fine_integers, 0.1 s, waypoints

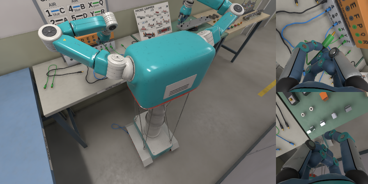R 401 -404 1118, 19 7 -98, -92 -33 -20, 0, tips 0 17 96, 15 0 123, 0 -16 68, -15 0 123. L 417 250 1106, 56 24 -79, 73 31 61, 0, tips 0 -18 96, 8 0 121, 0 16 68, -7 0 121. Base. Camera -424 404 1597, 55 -29 -78, -45 -89 1
40068,-40407,111829,-24281,17106,-1743,0,0,1748,9563,1537,0,12301,0,-1582,6802,-1539,0,12297,41726,25022,110620,14733,22361,7548,0,0,-1756,9585,776,0,12072,0,1620,6824,-726,0,12084,0,0,0

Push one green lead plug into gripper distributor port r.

40048,-40417,111724,-24278,17103,-1731,0,0,2295,8373,1528,0,12304,0,-1601,7542,-1529,0,12299,41019,19316,111830,15875,20969,7453,0,0,-2384,8485,-612,0,11183,0,1658,7586,619,0,11238,8,-2,8
